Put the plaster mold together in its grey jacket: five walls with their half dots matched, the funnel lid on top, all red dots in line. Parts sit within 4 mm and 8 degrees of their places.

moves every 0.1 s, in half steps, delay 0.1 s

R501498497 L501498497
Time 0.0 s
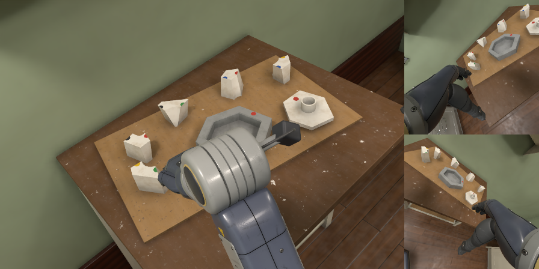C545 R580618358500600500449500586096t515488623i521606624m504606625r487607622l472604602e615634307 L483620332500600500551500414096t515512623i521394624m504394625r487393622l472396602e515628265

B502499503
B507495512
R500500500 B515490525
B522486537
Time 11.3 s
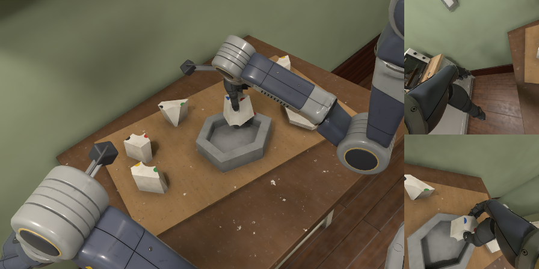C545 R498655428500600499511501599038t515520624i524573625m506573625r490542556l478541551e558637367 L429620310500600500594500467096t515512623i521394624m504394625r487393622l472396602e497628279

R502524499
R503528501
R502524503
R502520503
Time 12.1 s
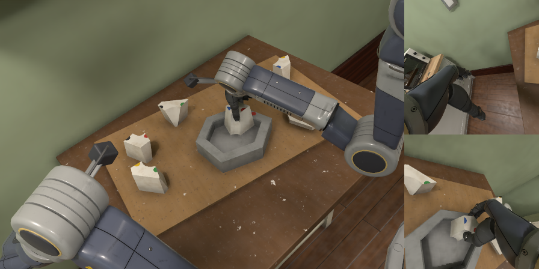C545 R498664429499600499511501599038t515520624i524573625m506573625r490542556l478541551e561637365 L429620310500600500594500467096t515512623i521394624m504394625r487393622l472396602e497628279

R502504499
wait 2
Rt501507499i500497499m500496499
R502498499t499500500i500499500m500499500
Rt500499500i500502500m500502500
R502498499t500497500i500503500m500503500
Rt500497500i500504500m500504500
Rt500495500i500506500m500505500r500499502l500499501
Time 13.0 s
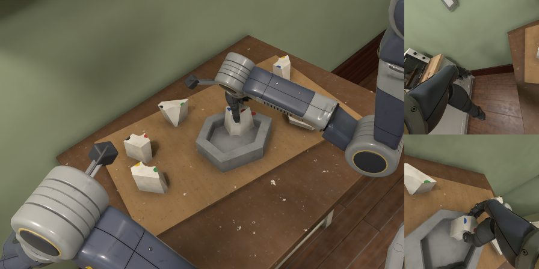C545 R498665429499600499511501599042t515518624i524575625m506575625r490542556l478541551e561637365 L429620310500600500594500467096t515512623i521394624m504394625r487393622l472396602e497628279

Ri500504500m500504500r501497503l501497503
Rr500498506l501498505
R502496499r500499504
R502488499r500500503
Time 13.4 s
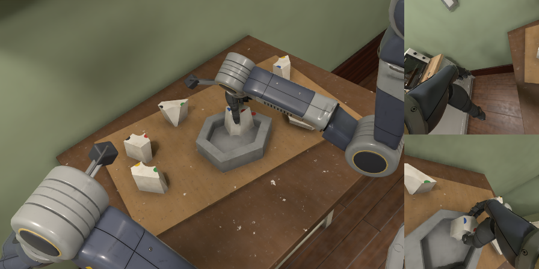C545 R498665429499600499511501599052t515513624i524580625m506580625r490540559l479539554e561637365 L429620310500600500594500467096t515512623i521394624m504394625r487393622l472396602e497628279

R502476499t500498500i500503500m500503500r500500502l500501503
R502460499r500500502
R504452502500498500500m500502500r500500502l500500503
R510466510500494500500r500500502
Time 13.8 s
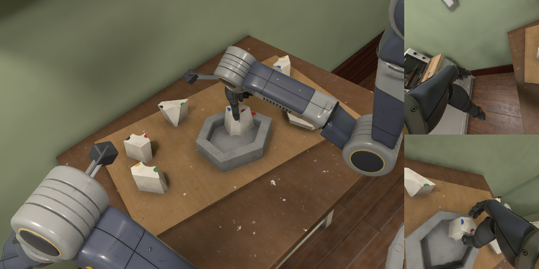C545 R498660429499600499511501599055t515512624i524582625m506582625r490540563l478540557e560637366 L429620310500600500594500467096t515512623i521394624m504394625r487393622l472396602e497628279

R521484525500488500500r500500502
R539496547500476500500r500500502
R554500568500466500500
R565500585500458500500
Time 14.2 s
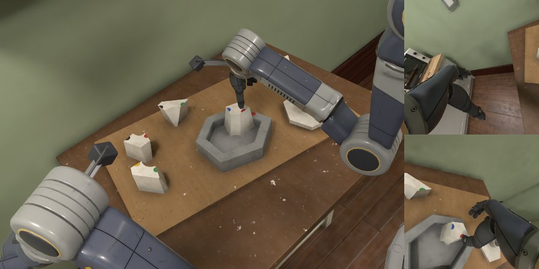C545 R502655435500600499500501600056t515511624i524583625m506583625r490540565l478539559e560637366 L429620310500600500594500467096t515512623i521394624m504394625r487393622l472396602e497628279

R572498592502454499500
R574498596503452501500
R574500596501452502500
R574500596503454501500
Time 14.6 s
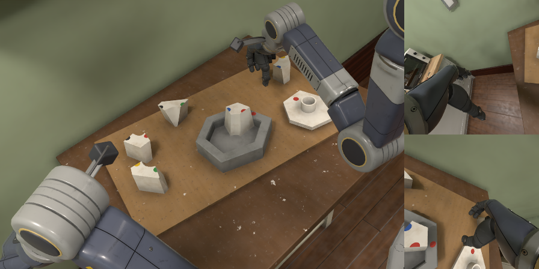C545 R518655455500600499467501594056t515511624i524583625m506583625r490540566l478539559e559637369 L430620310500600500594500467096t515512623i521394624m504394625r487393622l472396602e497628279

R571500591503456501500
R562506575502460499500
R547512558502470499500
R528512532502482499500
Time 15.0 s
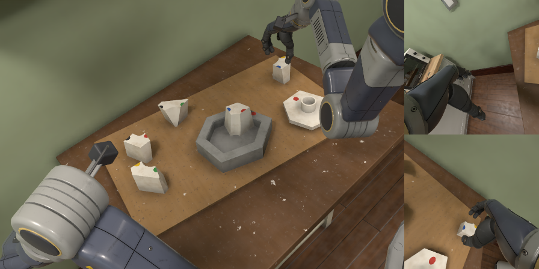C545 R533656475500600499438500578056t515511624i524583625m506583625r490540566l478539559e553633385 L429620310500600500594500467096t515512623i521394624m504394625r487393622l472396602e497628279

R514508513502492499500
hold
hold
hold
